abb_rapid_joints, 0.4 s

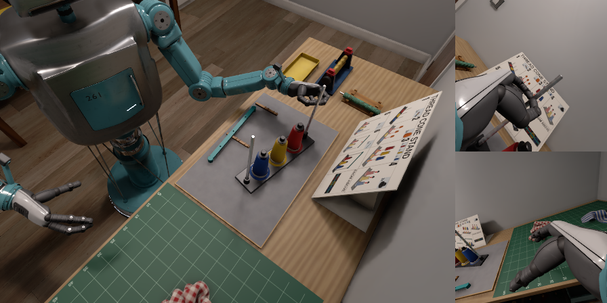R joints 5 64 2 132 75 -40 64, 447 -206 209, 10 86 -50, 99 -12 0, 96, tips 15 -12 123, 21 106 124, 4 106 125. L joints 23 14 46 91 74 -41 26, 564 529 200, 87 -48 10, -48 -88 -5, 0, tips 21 -38 106, 19 -55 108, 6 -45 63. Torso joints 285. Base. Camera 878 -73 860, -44 33 -84, 59 81 1
T_ROB_R: MoveAbsJ [4.8,63.7,1.7,131.9,74.8,-39.6,64.4], vmax, fine, tool0;
T_ROB_R: g_MoveTo 96.0;
T_ROB_R: Set_thumb [15.0,-12.0,123.1];
T_ROB_R: Set_index [21.2,105.6,124.2];
T_ROB_R: Set_middle [4.0,106.3,125.3];
T_ROB_L: MoveAbsJ [23.0,13.5,45.7,90.7,73.6,-40.7,25.7], vmax, fine, tool0;
T_ROB_L: g_MoveTo 0.0;
T_ROB_L: Set_thumb [20.9,-37.8,105.6];
T_ROB_L: Set_index [18.7,-55.4,107.6];
T_ROB_L: Set_middle [6.4,-44.7,62.7];
Set_torso [285.0];
Set_base [0.0,0.0,0.0];

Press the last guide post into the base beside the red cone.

T_ROB_R: MoveAbsJ [4.4,63.8,2.1,131.9,75.0,-39.5,64.2], vmax, fine, tool0;
T_ROB_L: MoveAbsJ [22.8,13.6,45.6,92.2,71.8,-41.2,28.3], vmax, fine, tool0;
T_ROB_L: Set_thumb [20.8,-53.8,94.7];
T_ROB_L: Set_index [22.7,-39.4,95.8];
T_ROB_L: Set_middle [6.4,-44.8,62.7];
Set_base [0.1,0.0,0.0];
